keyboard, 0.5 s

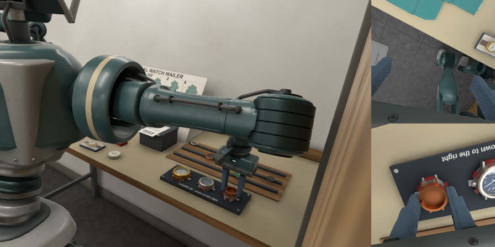R 167 447 626, -1 100 0, -84 -1 55, 37. L -519 262 946, 0 100 0, 95 0 -32, 110. Base. Camera 486, 2 37 93, 100 -7 0

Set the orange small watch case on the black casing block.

R> a3 f1 s1 x5
